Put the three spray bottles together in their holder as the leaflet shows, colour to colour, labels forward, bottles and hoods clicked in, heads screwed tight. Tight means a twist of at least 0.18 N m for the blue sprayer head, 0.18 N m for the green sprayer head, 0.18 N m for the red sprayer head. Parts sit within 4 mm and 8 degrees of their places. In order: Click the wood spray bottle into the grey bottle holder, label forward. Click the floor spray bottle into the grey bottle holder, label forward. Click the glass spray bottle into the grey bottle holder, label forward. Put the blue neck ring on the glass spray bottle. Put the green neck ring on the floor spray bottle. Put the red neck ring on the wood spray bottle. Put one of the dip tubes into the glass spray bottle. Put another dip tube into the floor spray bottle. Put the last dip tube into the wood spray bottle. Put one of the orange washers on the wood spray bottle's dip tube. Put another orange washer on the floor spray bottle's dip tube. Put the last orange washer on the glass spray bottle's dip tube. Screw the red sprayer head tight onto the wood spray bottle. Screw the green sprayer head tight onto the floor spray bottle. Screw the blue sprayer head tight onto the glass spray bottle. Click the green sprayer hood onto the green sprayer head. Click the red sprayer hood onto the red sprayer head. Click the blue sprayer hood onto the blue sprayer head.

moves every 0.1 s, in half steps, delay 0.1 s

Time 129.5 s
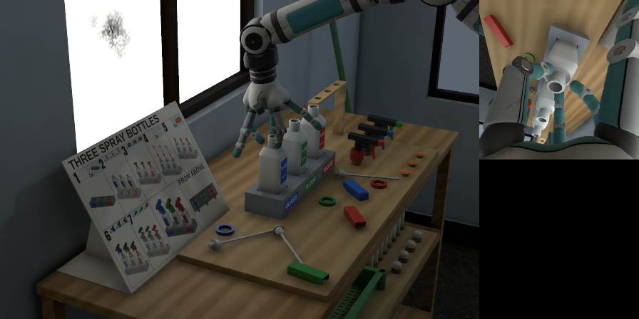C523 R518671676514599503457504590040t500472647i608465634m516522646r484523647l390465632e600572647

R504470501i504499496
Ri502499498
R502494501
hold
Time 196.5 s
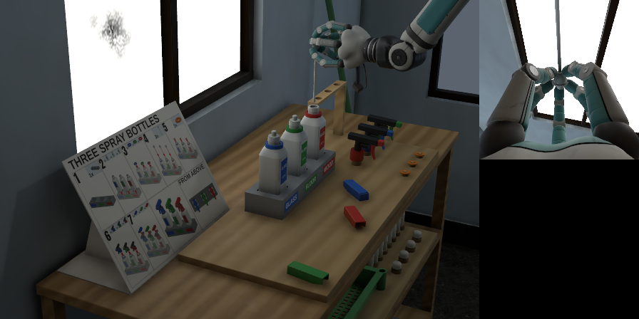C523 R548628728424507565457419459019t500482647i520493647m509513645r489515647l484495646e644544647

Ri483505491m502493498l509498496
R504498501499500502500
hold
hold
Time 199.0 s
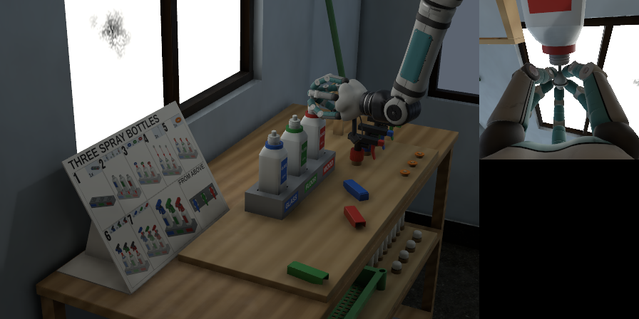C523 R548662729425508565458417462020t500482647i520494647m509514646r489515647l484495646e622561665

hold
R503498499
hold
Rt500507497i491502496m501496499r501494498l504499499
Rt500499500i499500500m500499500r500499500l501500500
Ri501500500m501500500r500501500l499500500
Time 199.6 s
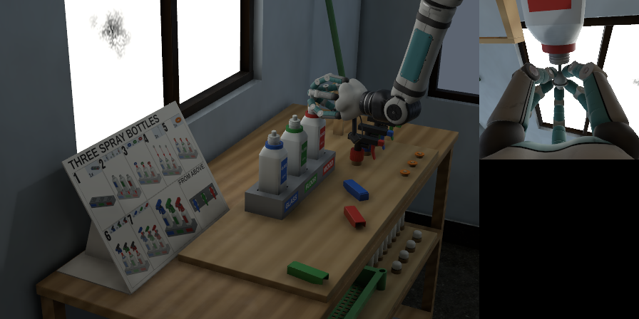C523 R548662729425508565458417462020t500482647i520494647m509514646r489515647l484495646e622561665

Rm501501500
Rt500500499i500500499r499501499l499499499
Rt500499499i501500499m502501499
Rt500495500i504499500m504504500r496504500l495498500
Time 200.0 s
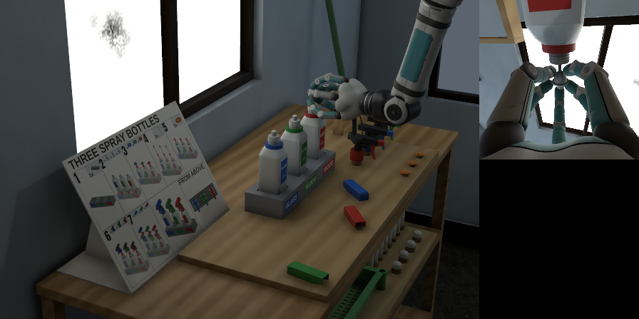C523 R548662729425508565458417462023t500480648i522493648m509515646r489517647l483495646e622561665

Rt500492499i508497499m508509500r495506500l492497500
Rt500490500i509497499m509510501r494508500l489497501
Rt500490500i509497500m508510501r494509500l488496501
Rt500490500i510497500m507509501r493509500l488496501
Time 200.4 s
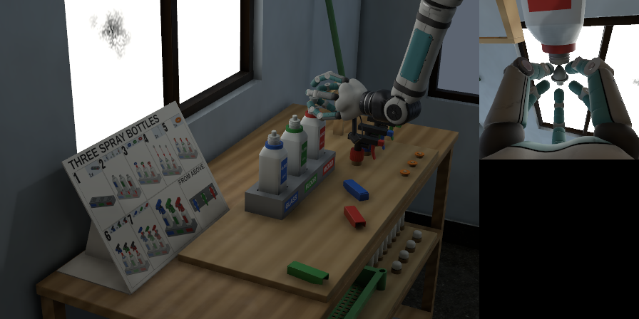C523 R548662729425508565458417462039t500472647i529491647m515522646r484522647l476492646e622561665

Rt500491500i508497500m506508501r494508500l490497500
Ri505498500m504505500
Ri501499500
hold
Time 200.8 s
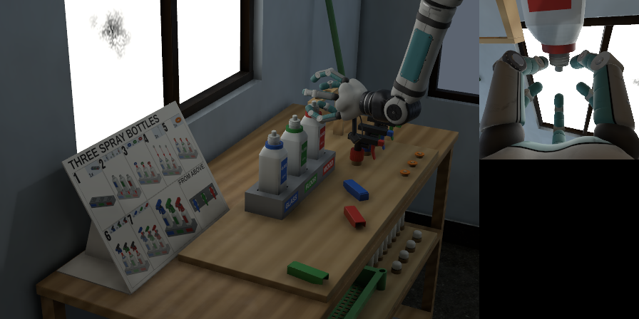C523 R548662729425508565458417462062t500461647i538488647m523532647r477531647l464488647e622561665

hold
R513496491
R530492478
R544484467
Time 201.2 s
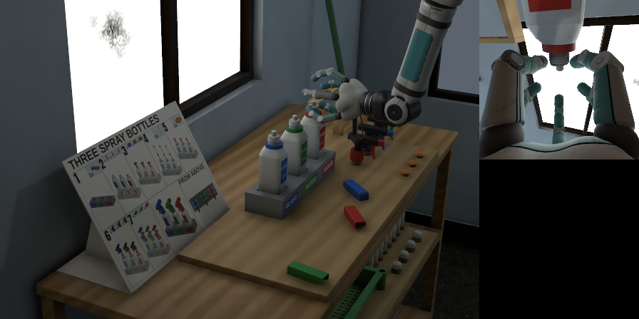C523 R550662727425508565458417462064t500460647i538487647m524532646r476532647l462488646e623560664

R549474465497500497500
R560486475486504485500t500504500i497502500m498498500r503497500l503501500
R578520491468510469500t500508500i493503500m496495500r505494500l506502500
R591550503454514459500t500506500i491503500m494492500r503495500l509503500
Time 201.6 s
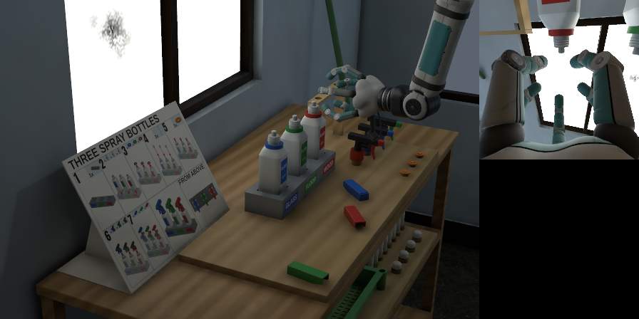C523 R560659721426515566454418467063t500461647i537488647m523532646r477532647l463488646e631553659

R592562508449518455500t500506500i495501500m497496500r503495500l504501500
R589568509447520454500t500505500i495501500m497496500r503496500l505501500
R589570511445520456500t500503499i497501499r502497499l502501499
R591570511442522457500t500505498i492503497m495494498r505494497l508503498
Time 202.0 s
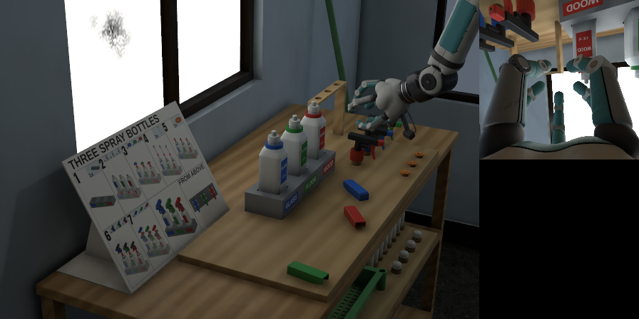C523 R581673722446560559427432503048t500469647i530490647m519526646r481526647l470490647e645545651

R595574513440524456500t500501500i499501500m499498500r501499500l501501500
R592580514438522456500t500502499i498501499m499498499r502497499l502501499
R581584517440514458500t500499501i503499501m501501501r499501501l498499501
R566584518445506462500i502499501r499501501
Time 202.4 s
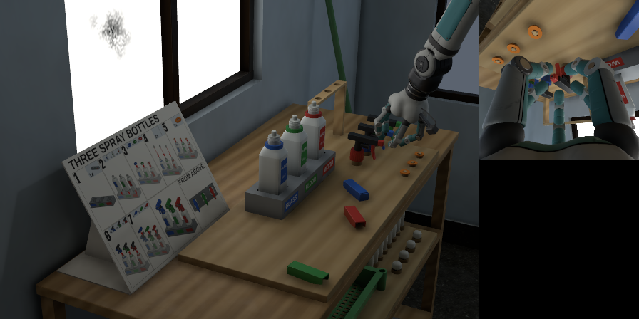C523 R601691723479593530414468539040t500472646i526492646m516522646r484522646l474492646e645547659

R532572510462494474500
R508554502479486485500
R499528497492490493500
R501508498499496497500
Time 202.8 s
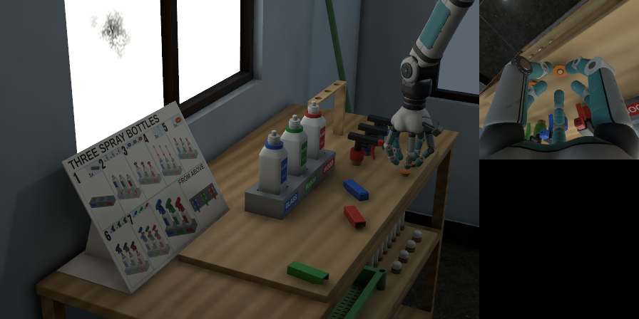C523 R610708725500600500409500541042t500471647i528491646m517523646r483523647l473491646e638560677

hold
hold
R498510499
R498520499502500501500
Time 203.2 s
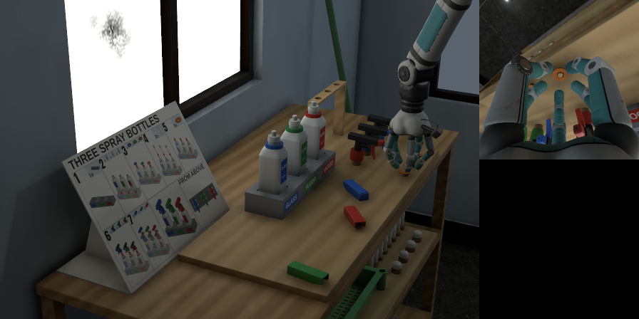C523 R610708725500600500408500540042t500471647i528491646m517523646r483523647l473491646e638560677

R498524499
R501520498
R503512499
hold
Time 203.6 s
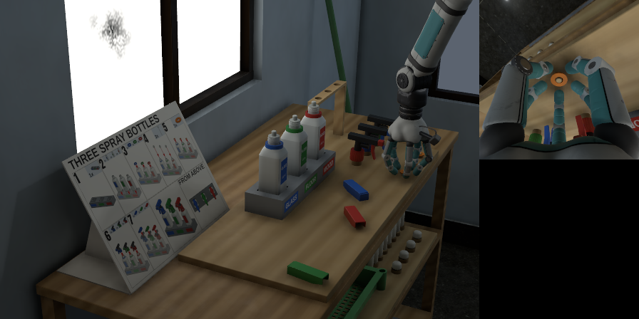C523 R610713725500600500408500540042t500471647i528491646m517523646r483523647l473491646e636563680

hold
Rt500502500i499501500m499499500r501498500l501500500
Rt500506500i495502500m497496500r503496500l504501500
Rt500509500i492503500m495493500r505493500l508503500
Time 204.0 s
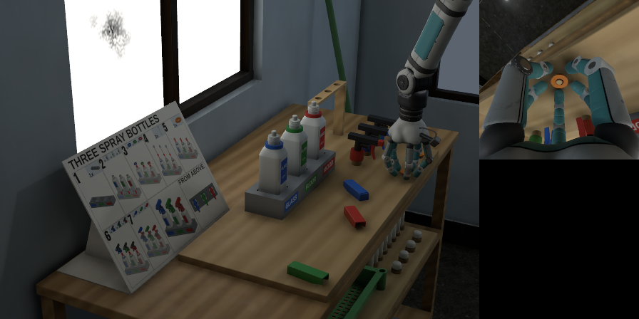C523 R610714725500600501408500540041t500472647i527491647m517523647r483523647l473491646e636563680

Rt500510500i490503500m494491500r506491500l510503500
Rt500505500m497496500r504495500l510503500
Rt500503500i495502500m498498500r504495500l505502500
Ri498500499m498497498r502497498l501501499
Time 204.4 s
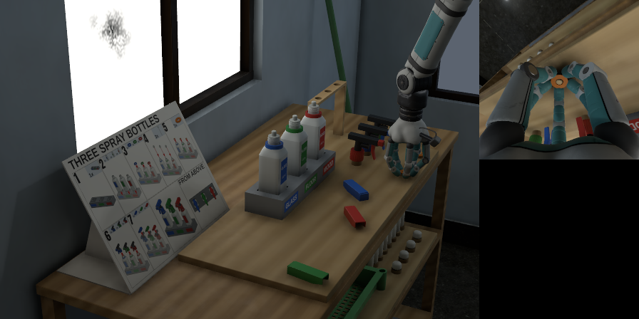C523 R610713725500600501408500540024t500480647i519494647m512517647r488516648l482494647e636563680

Rt500506497i493502496m495493496r505493496l505502496
Rt500508496i491503495m494491495r506492495l507503496
hold
Ri492502496
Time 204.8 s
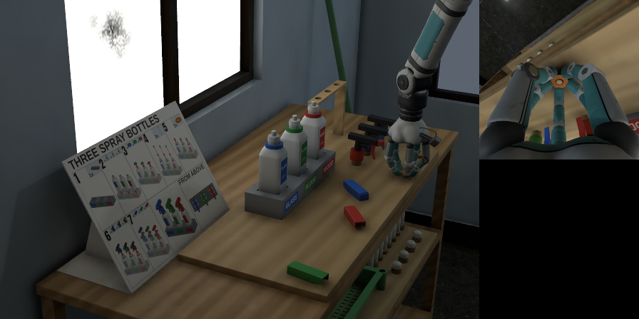C523 R610714725500600501408500540022t500481647i518494647m511516647r489515647l483494646e636563680

hold
Rm496492496
R500496500
R500478500
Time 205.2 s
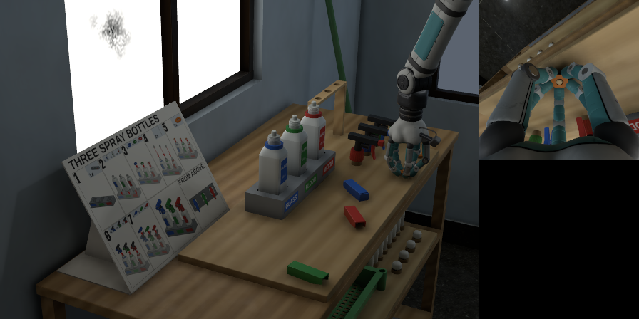C523 R610714725500600501408500540022t500482647i518494647m511516647r489515647l483494646e636563680

R499456497
R494436494499502502500
R481420492
R458406495502498501500
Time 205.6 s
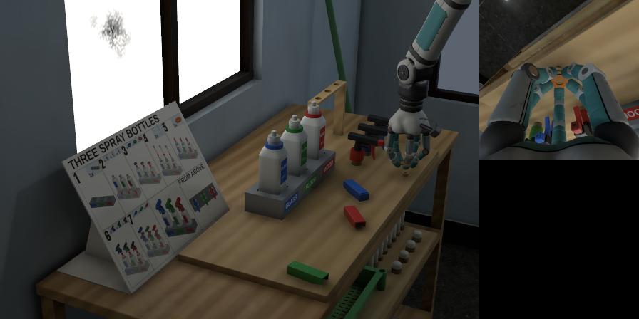C523 R609705724500600500409500541022t500482647i518494647m512516647r489515647l483494646e639558675

R436400497502494501500
R416408501500486500500
R401418507498480499500
R396426510498480499500
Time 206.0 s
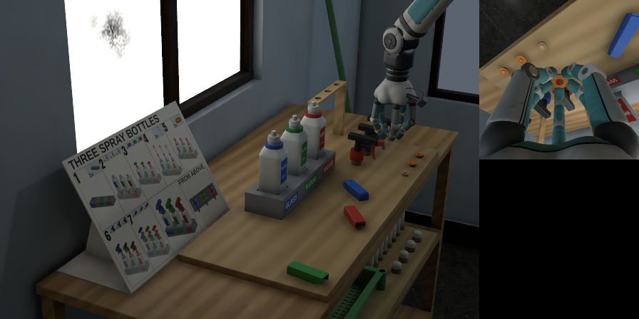C523 R595684724499600502407499536022t500482647i518494647m512516647r489515647l483494646e640551664

R396428512498480499500
R394428511498480499500
R394430511500482500500
R392446511499482502500
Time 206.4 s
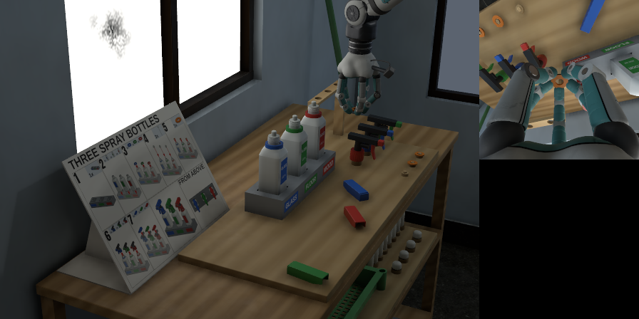C523 R571668727500600500402500521022t500482647i518494647m512516647r489515647l483494646e632554663

R396464510499484502500
R422494507500490500500
R455518505500494500500
R482516503
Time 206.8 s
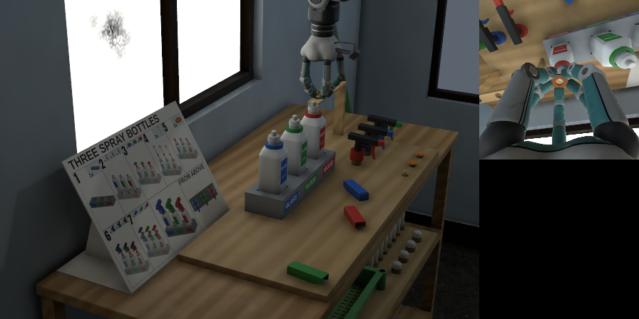C523 R548661729501600500400501509022t500482647i518494647m512516647r489515647l483494646e620564667

R498504499501498503500i492503496m496492496r505492495
R503498499
hold
R502502501
